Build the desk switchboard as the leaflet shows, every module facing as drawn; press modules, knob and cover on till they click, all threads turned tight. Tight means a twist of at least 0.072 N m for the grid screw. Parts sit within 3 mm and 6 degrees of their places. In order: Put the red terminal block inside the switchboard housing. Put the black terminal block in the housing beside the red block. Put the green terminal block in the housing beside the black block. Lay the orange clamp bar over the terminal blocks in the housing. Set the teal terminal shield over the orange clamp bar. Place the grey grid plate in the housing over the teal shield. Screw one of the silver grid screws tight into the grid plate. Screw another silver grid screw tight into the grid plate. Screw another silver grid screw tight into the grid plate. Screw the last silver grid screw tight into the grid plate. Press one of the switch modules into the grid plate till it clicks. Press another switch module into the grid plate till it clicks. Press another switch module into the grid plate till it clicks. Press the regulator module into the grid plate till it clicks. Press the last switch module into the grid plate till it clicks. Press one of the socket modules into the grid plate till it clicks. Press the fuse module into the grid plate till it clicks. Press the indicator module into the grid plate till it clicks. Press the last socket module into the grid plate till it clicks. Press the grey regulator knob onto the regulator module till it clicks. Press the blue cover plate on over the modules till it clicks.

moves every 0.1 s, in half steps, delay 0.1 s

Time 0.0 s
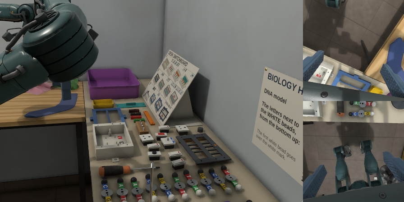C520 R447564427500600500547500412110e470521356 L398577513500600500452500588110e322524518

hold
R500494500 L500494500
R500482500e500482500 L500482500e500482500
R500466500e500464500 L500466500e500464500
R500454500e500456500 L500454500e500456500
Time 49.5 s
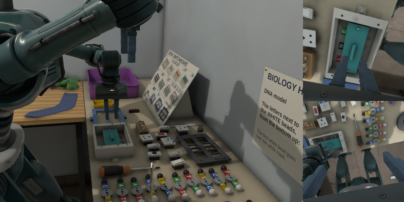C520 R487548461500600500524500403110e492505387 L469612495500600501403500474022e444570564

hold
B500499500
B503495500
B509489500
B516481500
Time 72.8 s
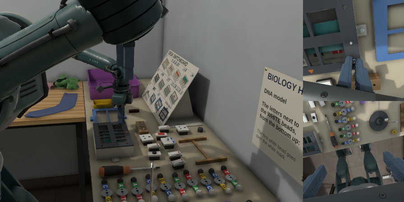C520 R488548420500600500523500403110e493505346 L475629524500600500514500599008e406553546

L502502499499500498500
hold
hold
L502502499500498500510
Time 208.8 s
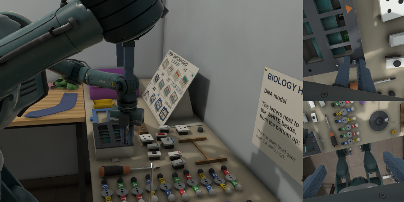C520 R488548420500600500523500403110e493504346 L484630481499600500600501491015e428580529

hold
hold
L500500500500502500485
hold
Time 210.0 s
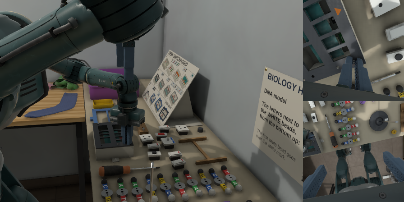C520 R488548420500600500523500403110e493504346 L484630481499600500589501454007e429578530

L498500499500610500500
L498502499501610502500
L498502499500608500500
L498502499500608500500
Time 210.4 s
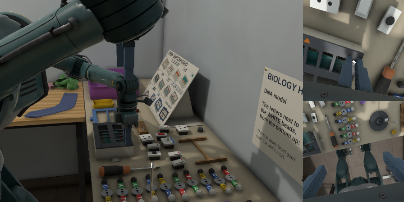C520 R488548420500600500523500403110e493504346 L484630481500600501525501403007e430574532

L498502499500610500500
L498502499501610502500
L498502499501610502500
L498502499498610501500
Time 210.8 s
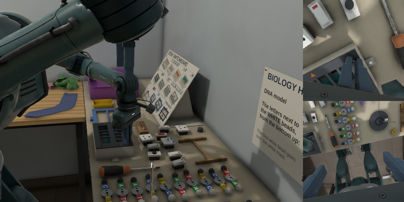C520 R488548420500600500523500403110e493504346 L485629481500600501446501416007e431570533

L497502497498610501500
L497502497501610502500e507480504
L497502497501610502500
L495502497499612502500
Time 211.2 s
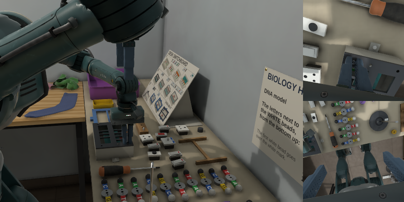C520 R488548420500600500523500403110e493504346 L485629481500600500401500484008e433567534

L496502499499612502500
L496502501500610500500
L496502501500610500500
L498502501501610502500
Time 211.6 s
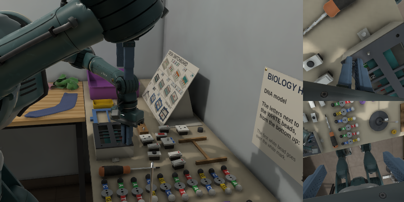C520 R488548420500600500523500403110e493504346 L484629480500600499422500563008e433563534

L499502502501610502500
L501502502500610500500
L500502500499610498500
L502502499498610501500
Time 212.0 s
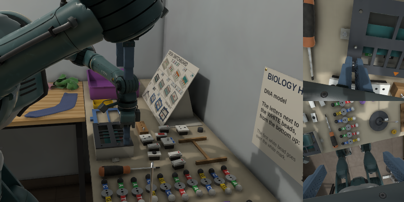C520 R488548420500600500523500403110e493504346 L484629481499600500494500600008e435561535

L501502498498602501500
L501502496500564500500
L501502496500524500500
hold
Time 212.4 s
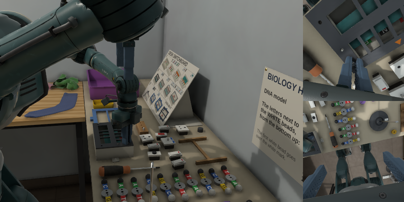C520 R488548420500600500523500403110e493504346 L484629481499600500558501581008e435559535

hold
L499502496498500499513
hold
L499502496498500501500
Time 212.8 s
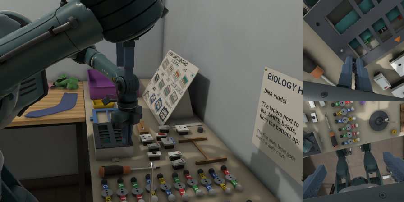C520 R488548420500600500523500403110e493504346 L484629481499600501560500580007e435559535

L501502498
L502496499
L502474501
L502450508500494500500
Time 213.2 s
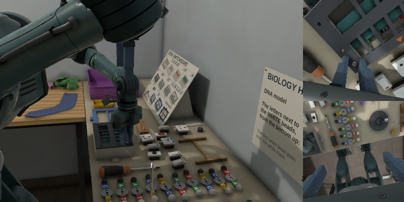C520 R488548420500600500523500403110e493504346 L484629481499600500560501580020e436559535

L507450523500462500500
L514464540500428500500e482478516
L517480553500408500500
L519494559500398500500
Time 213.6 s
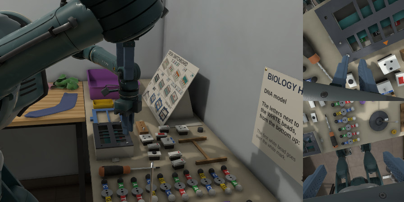C520 R488548420500600500523500403110e493504346 L486620486499600499535501594020e433554537

L522500560500392500500
L522500562500392500500
L520500563500394500500
L520500563500392500500
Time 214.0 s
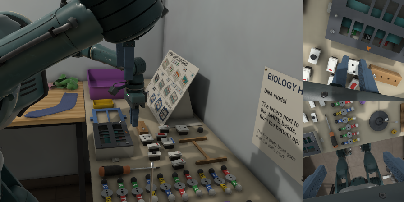C520 R488548420500600500523500403110e493504346 L490619499499600499457501590020e428554540

L522500560500392500500
L522500560502394501500
L519504559502394501500e495494504
L517508553500400500500
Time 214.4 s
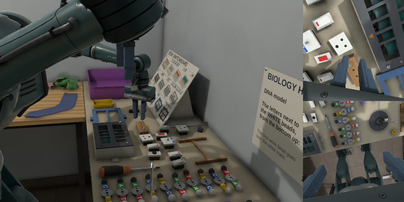C520 R488548420500600500523500403110e493504346 L494619513499600499405500530020e425554541

L514522540499432498500
L509532522500468500500
L505524509502490499500
L501508502502498499500
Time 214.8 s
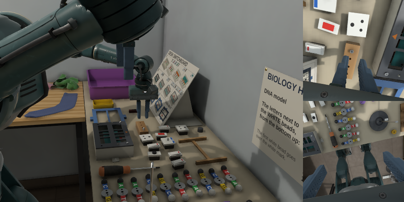C520 R488548420500600500523500403110e493504346 L497623522500600499403499477020e425555541

hold
hold
L504522501
L506544500
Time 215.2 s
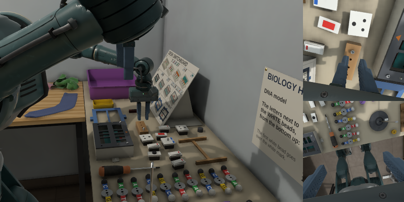C520 R488548420500600500523500403110e493504346 L497624522500600500403500476020e426555541

L504550499
L502540499
L500524500
hold
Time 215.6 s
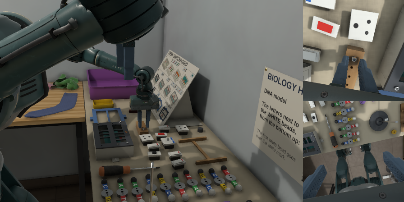C520 R488548420500600500523500403110e493504346 L497634522500600500403500477020e427559539

hold
hold
L498500501500500500480
hold
L500500500
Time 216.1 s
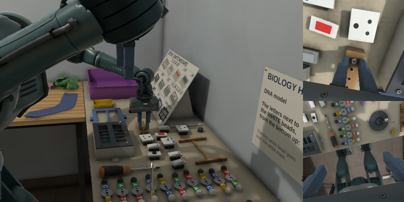C520 R488548420500600500523500403110e493504346 L497635522500600500403500477018e427559539

hold
hold
hold
L499486498
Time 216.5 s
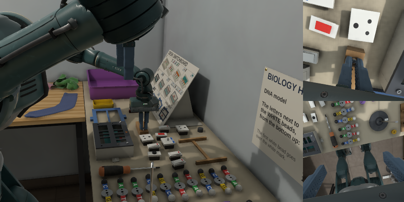C520 R488548420500600500523500403110e493504346 L497635523500600500403500477008e427559539

L497460497
L490442488500488500500
L478436475500466500500
L471446465500440500500
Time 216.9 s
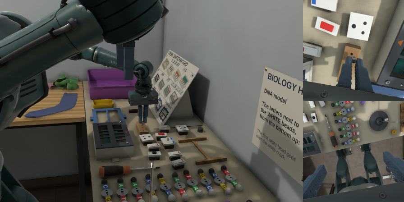C520 R488548420500600500523500403110e493504346 L496625520500600500405500470008e426557540

L468466461500416500500
L466484456501400502500
L462494448501394502500
L459498445500394500500
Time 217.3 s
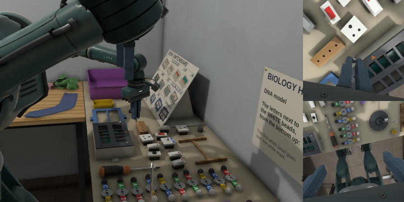C520 R488548420500600500523500403110e493505346 L489619511500600501443501418008e422555542

L457500446499394498500e490500503
L457502446500394500500
L457500444498394501500
L457500444498394501500
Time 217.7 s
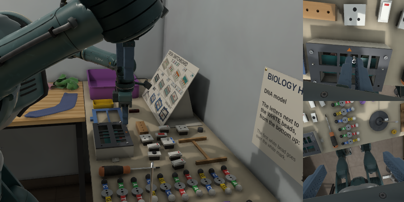C520 R488548420500600500523500403110e493504346 L480618498500600501520501402008e420556542

L457500446500394500500
L457500444500394500500
L459500443500394500500
L459504445500394500500
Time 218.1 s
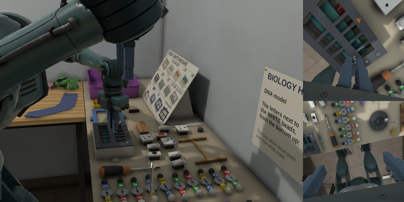C520 R488548420500600500523500403110e493504346 L471618485500600501585501447008e421560541

L462506448500396500500e517522487
L469512459498418501500
L480526475498452501500
L490528486500478500500
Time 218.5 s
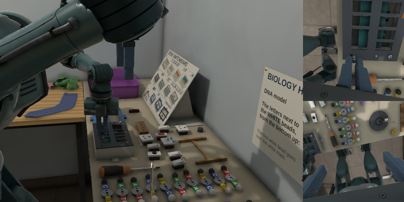C520 R488548420500600500523500403110e493504346 L463621475499600501599501511008e424565538

L496514495
hold
hold
L502506499498500501500
L504510499
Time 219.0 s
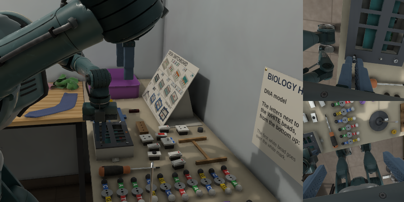C520 R488548420500600500523500403110e493504346 L463623474499600501599501516008e424567537

L502508499
hold
hold
hold
hold
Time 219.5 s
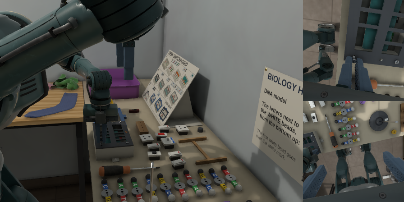C520 R488548420500600500523500403110e493504346 L463625474499600500599501516008e424568537

L502502499
L502506499
L500510500
L500512500
L500510500
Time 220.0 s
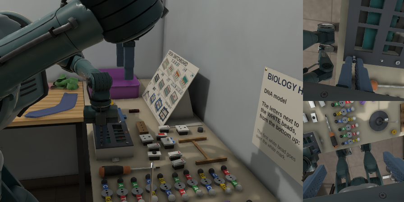C520 R488548420500600500523500403110e493504346 L463627474499600500599501516008e424569537

L498506501
hold
hold
hold
L500504500
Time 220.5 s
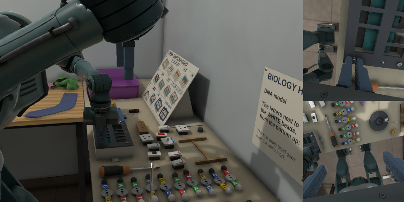C520 R488548420500600500523500403110e493504346 L463628474499600500599501516008e423569537

L502506499
L502508499
L500506500
L500504500
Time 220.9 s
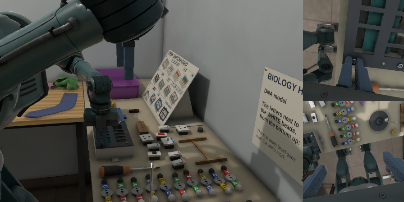C520 R488548420500600500523500403110e493504346 L463629474499600500599501516008e423570537

hold
hold
L498502501499548498500
L496502499499598498500
L496502501500614500500e506480507
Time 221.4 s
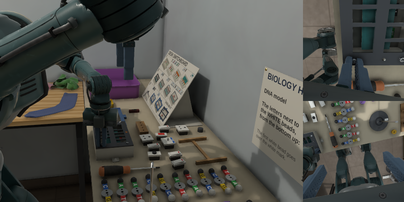C520 R488548420500600500523500403110e493504346 L463629474500600500600500491008e423569537

L496502501499616502500
L497502503498616501500
L497502503500614500500
L499502502500614500500e507480504
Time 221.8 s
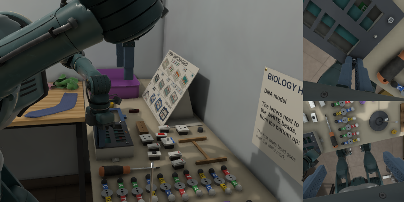C520 R488548420500600500523500403110e493504346 L462629475499600500556500417008e424565538

L499502502500616500500
L499502502500616500500
L501502502498616501500
L501502502498616501500
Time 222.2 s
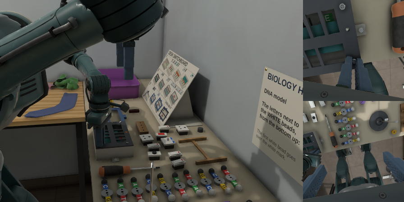C520 R488548420500600500523500403110e493504346 L462629475499600500472500404008e426561539

L501502502498614501500e510480499
L500502500500614500500
L502502499500616500500
L501502498499616502500
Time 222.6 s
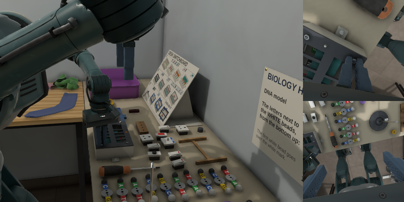C520 R488548420500600500523500403110e493504346 L463629476500600501408500460008e427557539

L499502498499616502500
L499502498499616502500e510484499
L499502496499616502500
L499502496499616502500
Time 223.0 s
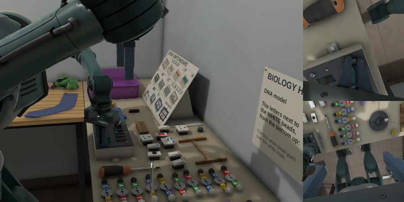C520 R488548420500600500523500403110e493504346 L464629476499600501411499545008e429554539

L497502497499614502500
L497502497500614500500e513480496
L495502497500616500500
L495502497499616502500
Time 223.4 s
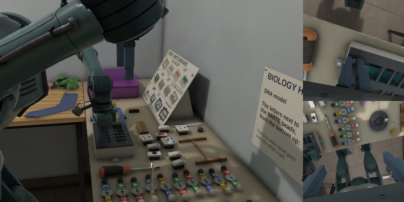C520 R488548420500600500523500403110e493504346 L464629475500600500478500597008e431551539

L493502498501616504500
L493502498501616502500
L493502498501608502500
L494502500501566502500
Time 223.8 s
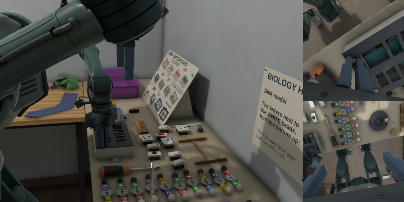C520 R488548420500600500523500403110e493504346 L464629474500600500561500580008e434548538

L494502502501522502500
hold
hold
L494502502501500502510
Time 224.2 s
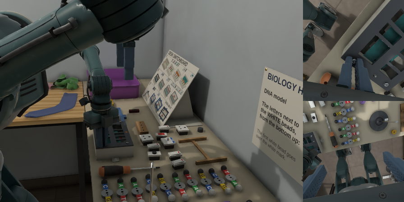C520 R488548420500600500523500403110e493504346 L464629474500600500575500566008e434547538

L494502502501500502507
hold
hold
L502500501500472500500e501500498
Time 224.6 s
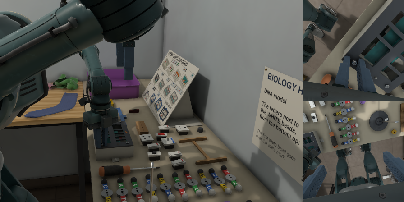C520 R488548420500600500523500403110e493504346 L463629474499600500575500566015e434547538

L501500502500426500500
L499500502500396500500
L499500502502386499500
L499500502502384499500e494510502
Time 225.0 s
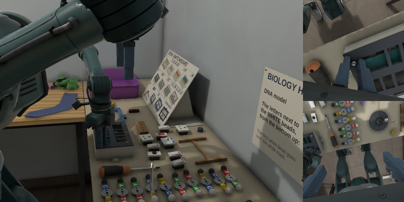C520 R488548420500600500523500403110e493504346 L463629475499600500526500597015e433549538

L498500501500384500500
L500500500500386500500
L500500500500386500500
L500500500502384499500
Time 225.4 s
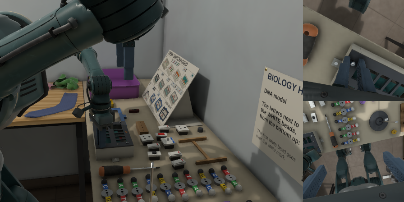C520 R488548420500600500523500403110e493504346 L463629475499600500442499582015e431552539

L500500500502384499500
L499500498500384500500e494512500
L500500500500384500500
L500500500500386500500
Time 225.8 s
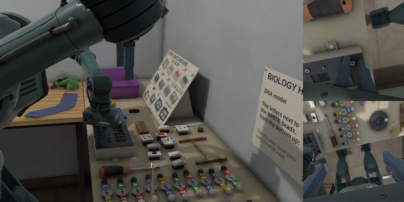C520 R488548420500600500523500403110e493504346 L463629475499600500400499507015e429556539

L500500500500386500500
L500500500502386499500e496512499
L500500500502384499500
L499500498500384500500
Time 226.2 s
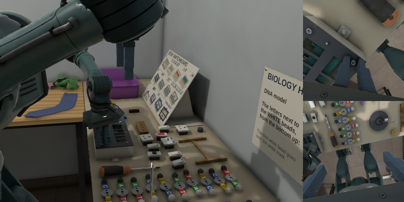C520 R488548420500600500523500403110e493504346 L463629475499600500431499428015e427559539

L500500500500384500500
L500500500502386499500e496512499
L500500500502386499500
L502500499500384500500
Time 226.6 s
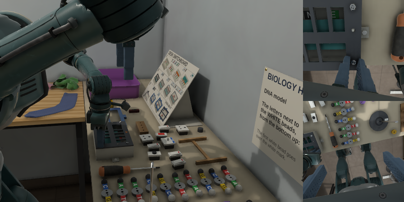C520 R488548420500600500523500403110e493504346 L463629475499600500512500401015e426562539

L500500500500384500500
L500500500500386500500e493512498
L499500498500386500500
L502500499500384500500
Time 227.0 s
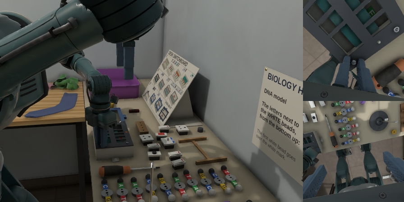C520 R488548420500600500523500403110e493504346 L463629475500600500584500446015e424566538

L500500500501384502500
L500500500501410502500
L500500500500458500500
hold
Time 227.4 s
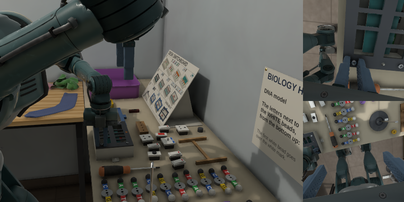C520 R488548420500600500523500403110e493504346 L463629475499600500599501516015e422569537

hold
L500502500500500500485
hold
L500500500
hold
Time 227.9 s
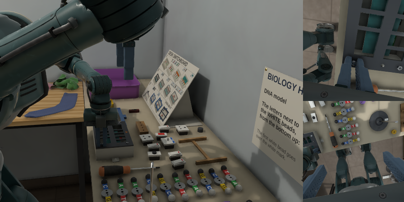C520 R488548420500600500523500403110e493504346 L463629475499600500599501517009e422570537

L500500500500510500500e504492501
L500500500500550500500e509486502
L498500501500594500500
L498500501500614500500
